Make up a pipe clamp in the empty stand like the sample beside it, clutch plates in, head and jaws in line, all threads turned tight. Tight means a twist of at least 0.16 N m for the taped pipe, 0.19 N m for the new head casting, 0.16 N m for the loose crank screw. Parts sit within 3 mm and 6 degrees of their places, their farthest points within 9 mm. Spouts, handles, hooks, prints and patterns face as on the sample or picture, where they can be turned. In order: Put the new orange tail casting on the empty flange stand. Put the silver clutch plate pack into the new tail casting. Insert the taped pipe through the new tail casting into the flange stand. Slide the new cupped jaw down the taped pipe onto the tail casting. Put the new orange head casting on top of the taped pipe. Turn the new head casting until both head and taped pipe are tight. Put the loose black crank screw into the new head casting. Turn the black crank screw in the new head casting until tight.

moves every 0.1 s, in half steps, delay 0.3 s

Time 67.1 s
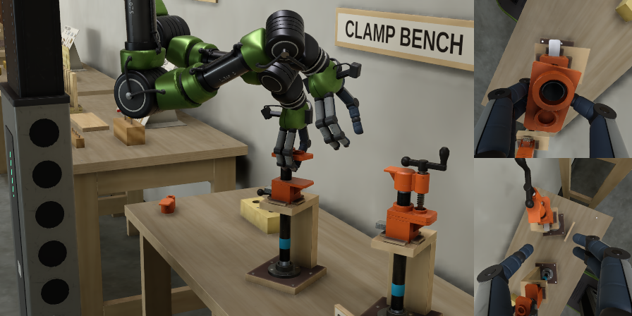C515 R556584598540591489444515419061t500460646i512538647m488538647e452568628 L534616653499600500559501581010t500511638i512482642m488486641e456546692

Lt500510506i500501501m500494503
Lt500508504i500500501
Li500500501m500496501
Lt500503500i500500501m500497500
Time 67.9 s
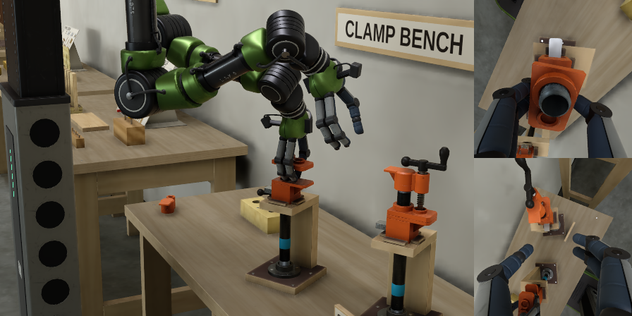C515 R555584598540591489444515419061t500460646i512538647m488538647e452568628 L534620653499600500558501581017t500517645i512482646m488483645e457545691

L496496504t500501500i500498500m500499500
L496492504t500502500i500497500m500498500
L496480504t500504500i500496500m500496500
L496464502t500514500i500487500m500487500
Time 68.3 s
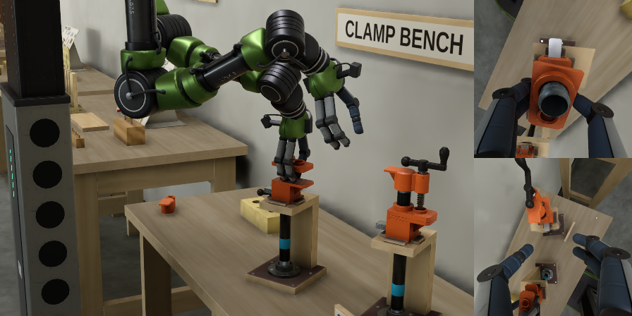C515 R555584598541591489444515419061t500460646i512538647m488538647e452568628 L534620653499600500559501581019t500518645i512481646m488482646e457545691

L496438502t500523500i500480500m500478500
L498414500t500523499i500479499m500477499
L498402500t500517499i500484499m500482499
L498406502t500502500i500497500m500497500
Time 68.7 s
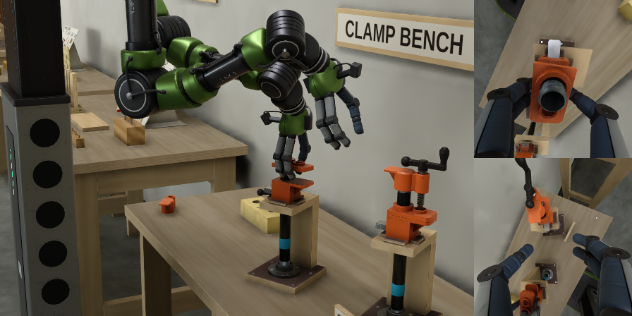C515 R555584598540591489444515419061t500460646i512538647m488538647e452568628 L533617654499600500559500581038t500528645i512472647m488472646e456546692

L496432502t500495501i500503501m500505501
Li500506501
Lt500496500i500504500
Lm500502500
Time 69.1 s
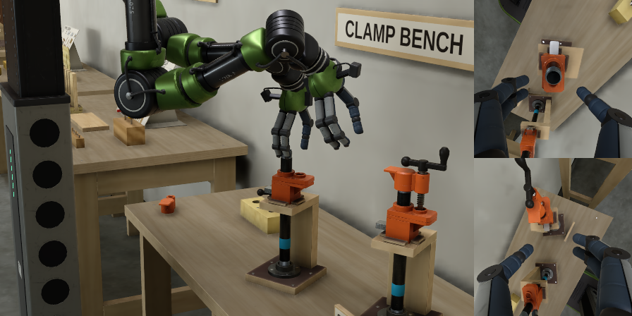C515 R555584598541591489444515419061t500460646i512538647m488538647e452568628 L534602654500600500559500581069t500543645i512457646m488456646e455547693

hold
Lm500501500
L498498502
hold
hold
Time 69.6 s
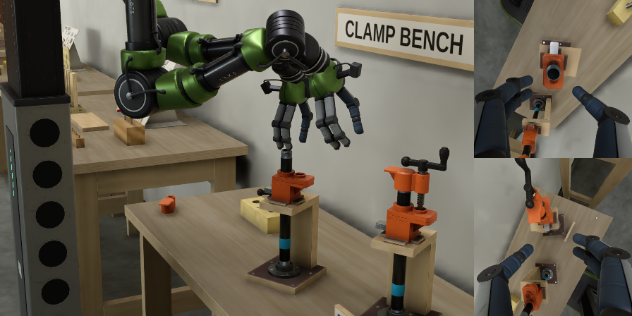C515 R555584598541591489444515419061t500460646i512538647m488538647e452568628 L533600654499600500559500581061t500539645i512461646m488461647e455547693

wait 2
L502514498t500505500i500496500m500496500
L508530494
L515546489i500496500
L519556485
L519560483
L519562483
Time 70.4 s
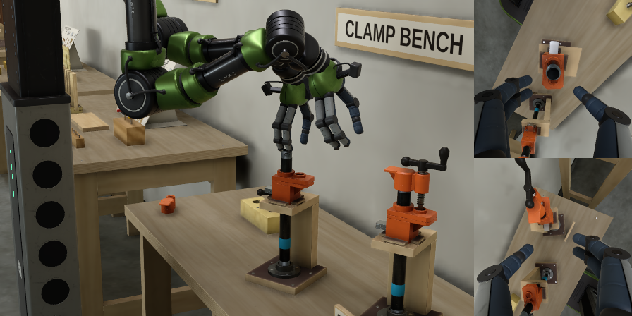C515 R555584598541591489444515419061t500460646i512538647m488538647e452568628 L534603653499600500559500581068t500543645i512458647m488458647e456546692

L517560485
L513558489
L505550490
L496540492
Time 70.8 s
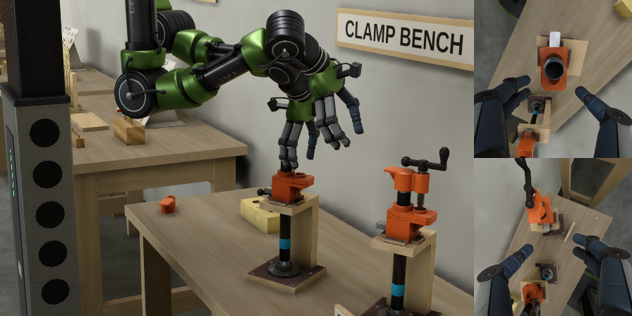C515 R555584598540591489444515419061t500460646i512538647m488538647e452568628 L538611651499600500559500581069t500544645i512457646m488458647e460542689

L492526492
L488514491
L490504493
L490500493
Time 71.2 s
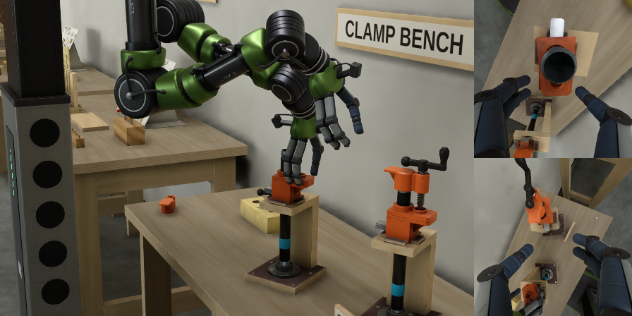C515 R555584598540591489444515419061t500460646i512538647m488538647e452568628 L539621649499600500559500581070t500544645i512457646m488458647e466534684

hold
Lt500499500
L494498500
hold
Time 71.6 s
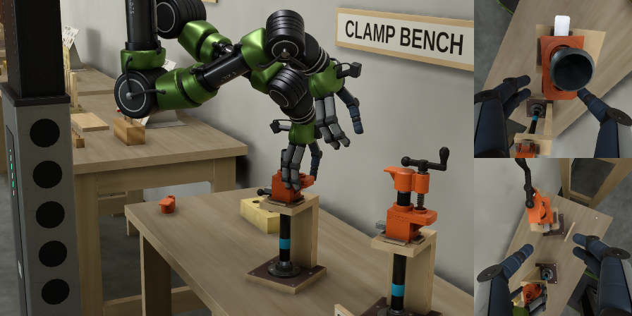C515 R555584598541591489444515419061t500460646i512538647m488538647e452568628 L539622648499600500559500581070t500545645i512457646m488458647e466533683

hold
Lt500498500
hold
hold
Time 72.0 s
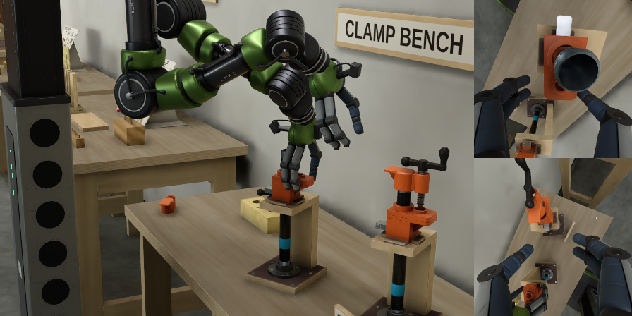C515 R555584598540591489444515419061t500460646i512538647m488538647e452568628 L538622647499600500559500581070t500545645i512457646m488458647e466533683

hold
L494498502
Lt500499501
hold
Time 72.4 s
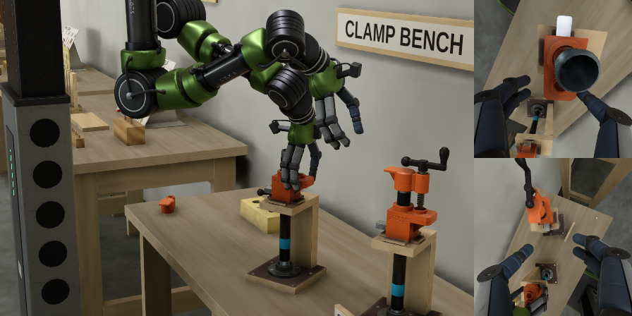C515 R555584598540591489444515419061t500460646i512538647m488538647e452568628 L538622647499600500559500581069t500544645i512457646m488458647e466533683

hold
Lt500499500
hold
hold
L502486508
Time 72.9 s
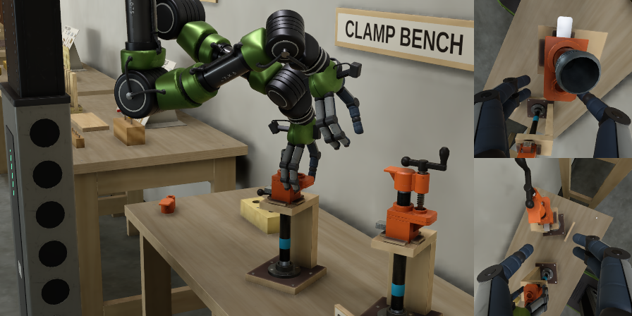C515 R555584598540591489444515419061t500460646i512538647m488538647e452568628 L538622647499600500559500581069t500544646i512457646m488458647e465533683

L505472514t500499499
L507446514
L503424510t500501500
L499406510t500501500
L499398514500496500500
L500406540498486500500
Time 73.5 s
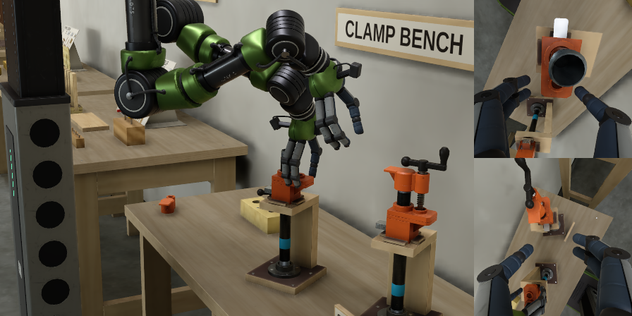C515 R555584598540591489444515419061t500460646i512538647m488538647e452568628 L539617648499600500559500581068t500543645i512457646m488458647e463537686

L500422572496472502500
L500444602494460502500
L495462620492454500500
L484488631492454496500
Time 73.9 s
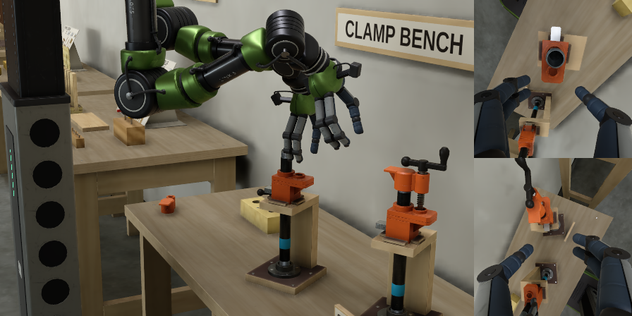C515 R555584598541591489444515419061t500460646i512538647m488538647e452568628 L539604650500600500557500582069t500544645i512457646m488458647e461541689

L470514634492456492500
L456536632495458490500
L444550627497460488500
L437558622499462488500
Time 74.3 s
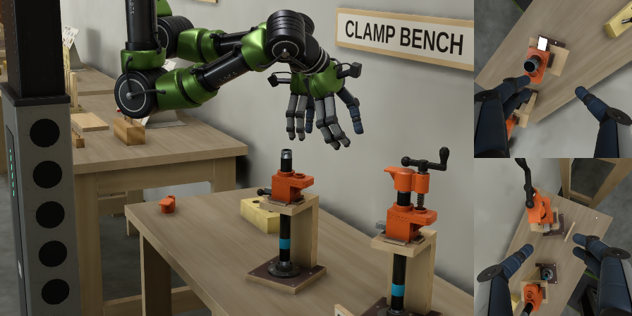C515 R555584598540591489444515419061t500460646i512538647m488538647e452568628 L539597667501600495537504593069t500544645i512457646m488458647e458548698

L431562618501464488500
L425564612501462488500
L421566610503462488500
L418566607503460490500
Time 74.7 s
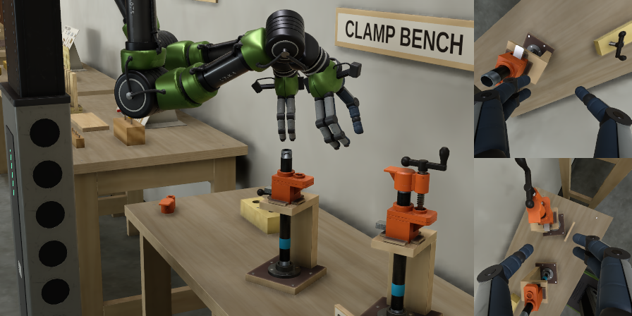C515 R555584598541591489444515419061t500460646i512538647m488538647e452568628 L531605690509599494514505599069t500544645i512457646m488458647e443560713

L416566603504458492500
L412566601504456494500
L410566601506456494500
L408566601506456494500
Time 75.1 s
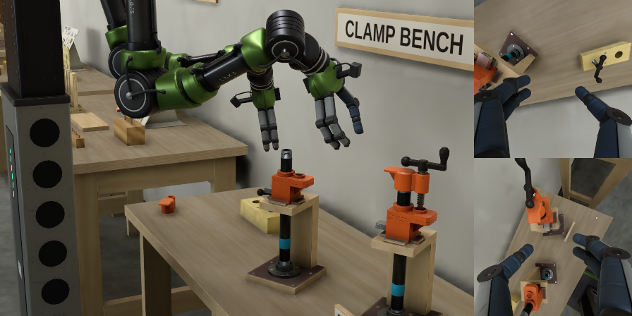C515 R555584598541591489444515419061t500460646i512538647m488538647e452568628 L519615707516599497493504600069t500544645i512457646m488458647e428566722

L408564601506456496500
L408562599504456496500
L406560597506456496500
L406560597506456496500
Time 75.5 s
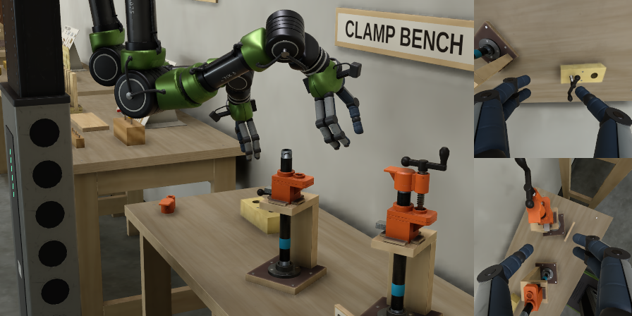C515 R555584598541591489444515419061t500460646i512538647m488538647e452568628 L505626723519598504469502595069t500544645i512457646m488458647e415568727

L404560597506454496500
L404560595506454496500
L402562594506454496500
L402562592508454496500
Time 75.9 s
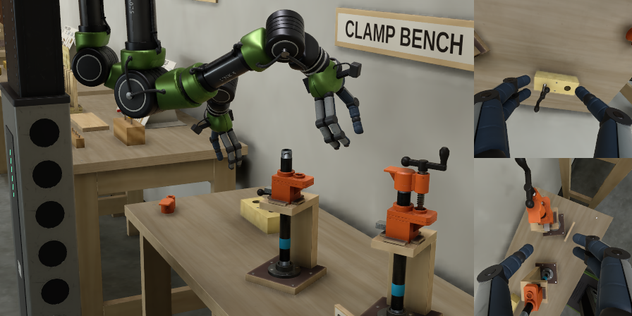C515 R555584598541591489444515419061t500460646i512538647m488538647e452568628 L491636738519598511448501585069t500544645i512457646m488458647e403568730

L403564590508454496500
L403568588508452496500
L405570587508450496500
L409572585508450496500
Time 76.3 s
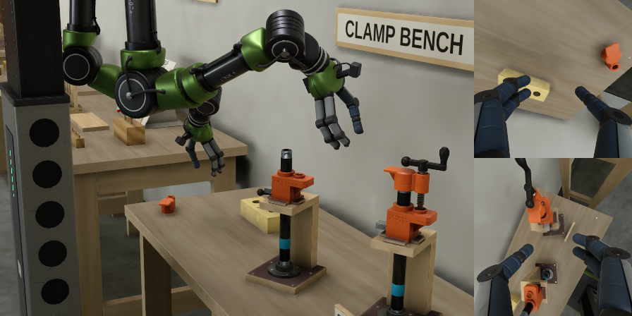C515 R555584598541591489444515419061t500460646i512538647m488538647e452568628 L476645753517597519428499569069t500544645i512457646m488458647e395567729

L415572581508450496500
L420570573508452496500
L428564566506456496500
L441552553506462496500
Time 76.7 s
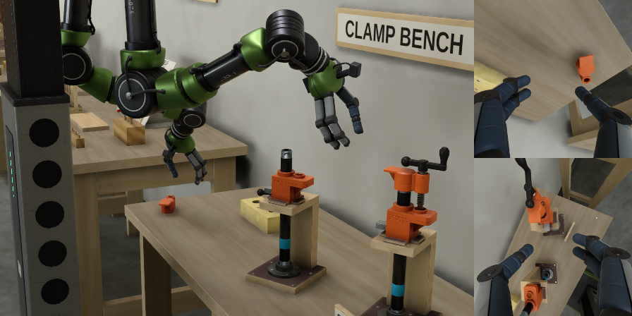C515 R555584598541591489444515419061t500460646i512538647m488538647e452568628 L463655765514596526414499551069t500544645i512457646m488458647e393567726

L454538537504472496500
L471524522504482498500
hold
hold
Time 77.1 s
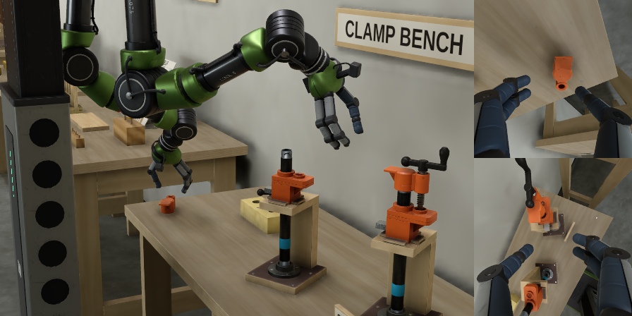C515 R555584598541591489444515419061t500460646i512538647m488538647e452568628 L450667777508594532403499526069t500544645i512457646m488458647e397567724

hold
hold
hold
hold
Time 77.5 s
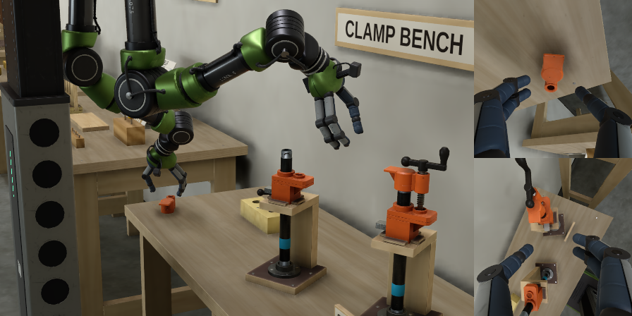C515 R555584598541591489444515419061t500460646i512538647m488538647e452568628 L447669779507594534402500521069t500544645i512457646m488458647e398567724

hold
L500500498
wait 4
L500514500t500495500i500505500m500505500
L500530500
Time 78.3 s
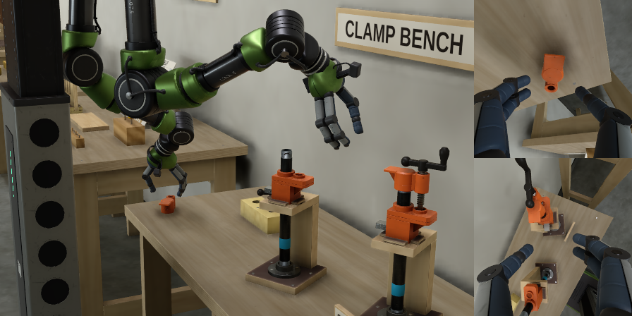C515 R555584598541591489444515419061t500460646i512538647m488538647e452568628 L448669779507594534402499521069t500544645i512457646m488458647e398567724

L500546500498500498500t500495500i500505500m500505500
L500552500t500495500i500505500m500505500
L500550500t500495500i500505500m500505500
L498542498t500497500i500502500m500502500
L500526498t500487497i500510498m500510498
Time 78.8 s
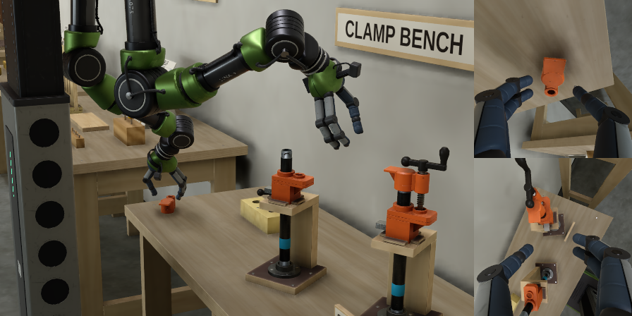C515 R555584598541591489444515419061t500460646i512538647m488538647e452568628 L448674779507594534402500521060t500539645i512462646m488462647e402568726

L498514498t500496500i500503500m500503500
Lt500488498i500510499m500510499
Lt500505501i500497501m500497501
Lt500506501
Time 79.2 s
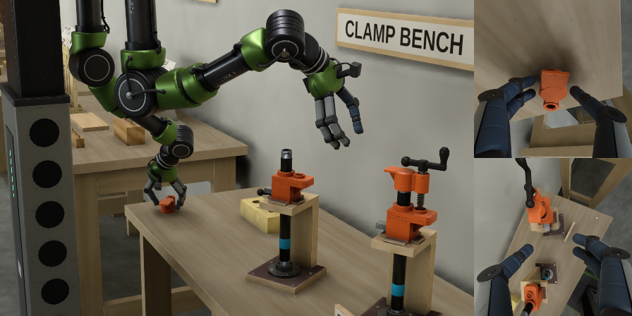C515 R555584598541591489444515419061t500460646i512538647m488538647e452568628 L448680779507594533402500521050t500533645i512466646m488467646e405568728

Lt500508502
Lt500496501i500505500m500505500
Lt500488500i500512500m500512500
Lt500487499i500512500m500512500
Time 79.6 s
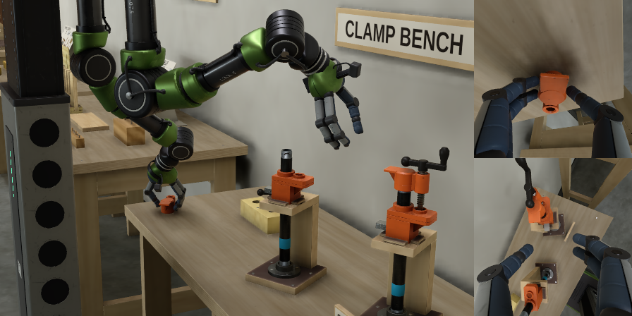C515 R555584598541591489444515419061t500460646i512538647m488538647e452568628 L448680779507594533402500521047t500533645i512468646m488469647e406568728

Lt500495498i500503499m500504499
Lt500484494i500511496m500510496
Lt500473488i500520493m500519493
L500496500t500469485i500525491m500524491
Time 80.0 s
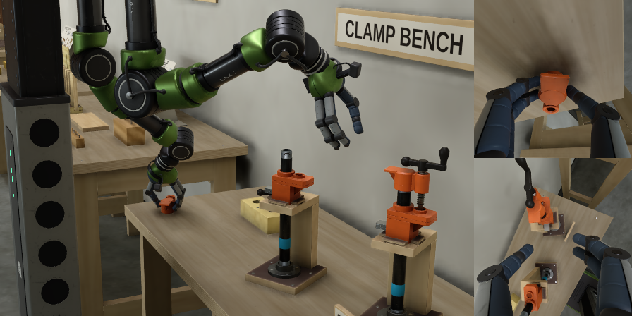C515 R555584598541591489444515419061t500460646i512538647m488538647e452568628 L448680779507594533402500521035t500527646i512475647m488476647e406568728

L500488500t500470486
L500476500t500470487i500526491m500525491
L498464500t500471487i500526490m500525490
L498460500
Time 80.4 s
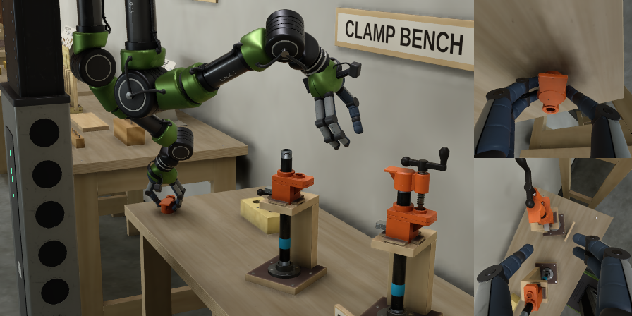C515 R555584599541591489444515419061t500460646i512538647m488538647e452568628 L448680779507594533402500521032t500524644i512475646m488476646e406568728

L498464498
hold
hold
hold
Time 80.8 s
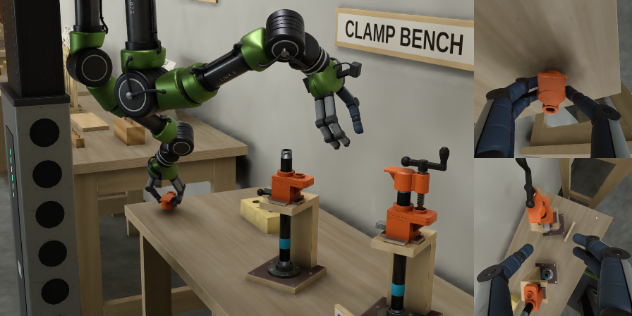C515 R555584598541591489444515419061t500460646i512538647m488538647e452568628 L448676779507594533402500521032t500524644i512475646m488476646e403568726

hold
L509486486500506500500
L520472469500514498500
L537454448500526498500
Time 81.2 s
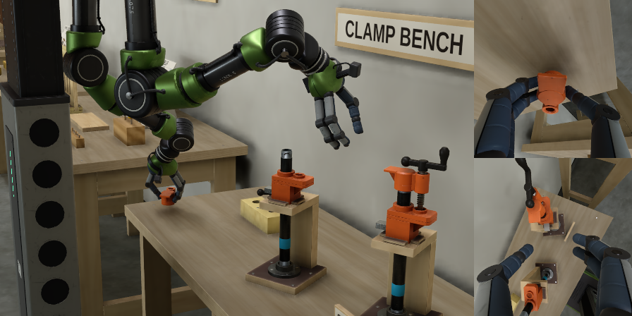C515 R555584598541591489444515419061t500460646i512538647m488538647e452568628 L448674779507594533402500521032t500524644i512475646m488476646e401568725

L550440429498536496500
L559428415498544496500
L562420405498546496500
L562416399496548496500
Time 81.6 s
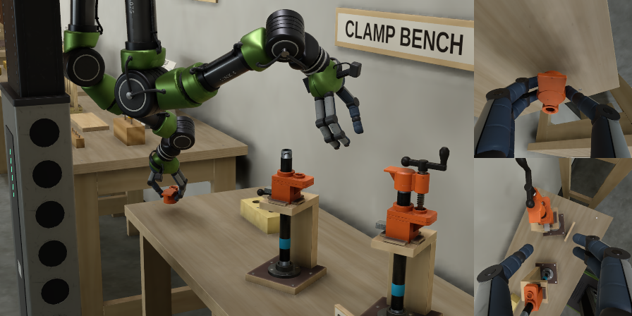C515 R555584599541591489444515419061t500460646i512538647m488538647e452568628 L452670774510594532404501529032t500524644i512475646m488476646e397567725

L564414398496550496500
L564416398496550496500
L566416398496548494500
L566416400496546494500
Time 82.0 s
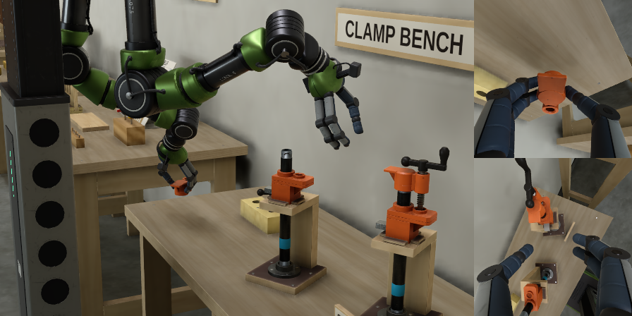C515 R555584598540591489444515419061t500460646i512538647m488538647e452568628 L462658759519594528414503551032t500524644i512475646m488476646e389566728

L568416398498546496500
L568416398498546496500
L568418398498546496500
L566418398498546496500
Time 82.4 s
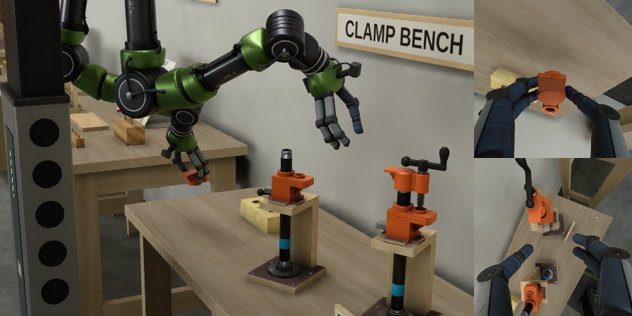C515 R555584598541591489444515419061t500460646i512538647m488538647e452568628 L473645744528594520430506571032t500524644i512475646m488476646e389566733

L566416398498546496500
L564416398498546496500
L564416398498546496500t500472488i500527489
L564418398500546496500
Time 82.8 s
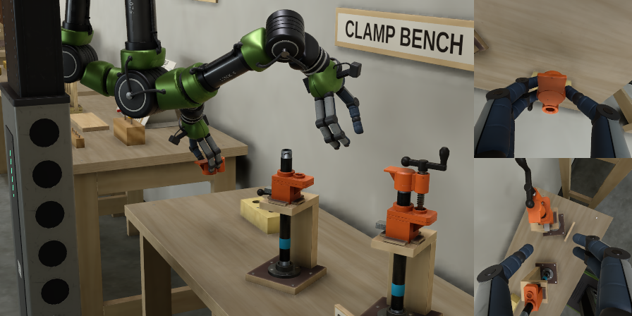C515 R555584598541591489444515419061t500460646i512538647m488538647e452568628 L483634730533594513448507585032t500524644i512475646m488476646e393567734

L564418398500548496500
L564418396500548496500
L564418396500546496500
L564418396500546498500
